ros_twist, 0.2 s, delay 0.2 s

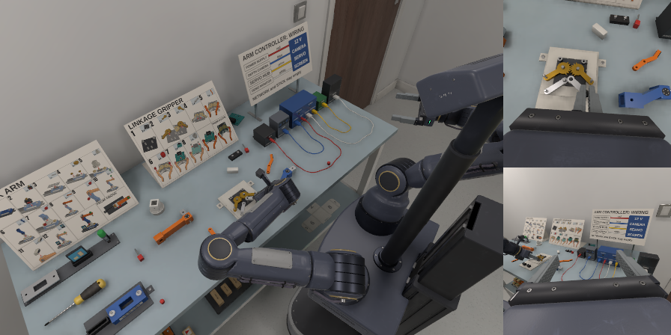R 172 -421 298, 97 24 -7, 24 -97 7, 110. L 461 48 58, 63 -14 -76, -20 -98 1, 4. Base. Camera 37 556 1007, 43 -49 -76, -80 -60 -6

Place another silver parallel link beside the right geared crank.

right_twist: {linear: {x: 0.000, y: 0.000, z: 0.000}, angular: {x: 0.00, y: 0.00, z: 0.00}}
right_gripper: {position: 0.110}
left_twist: {linear: {x: 0.002, y: -0.011, z: -0.017}, angular: {x: 0.05, y: 0.04, z: -0.09}}
left_gripper: {position: 0.000}
cmd_vel: {linear: {x: 0.000, y: 0.000}, angular: {z: 0.00}}
